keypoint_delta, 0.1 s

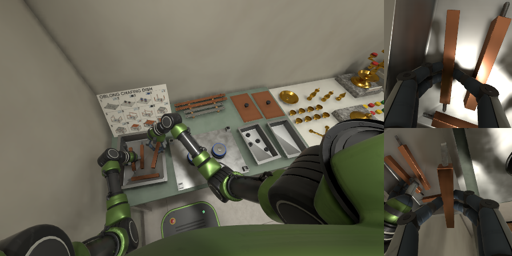R -193 769 344, -14 96 -23, 99 13 -8, 14, tips 0 -15 145, 12 16 146, -12 15 146. L -368 904 323, -19 96 18, 93 12 35, 15, tips 0 16 145, 12 -16 146, -12 -16 146. Base. Camera 930, 0 85 53, 100 0 0

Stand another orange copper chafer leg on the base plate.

R500499500514503499486499501t500522491i500480491m500478490 L500495500486498495514501505t500475487i500518492m500518492 B500500500
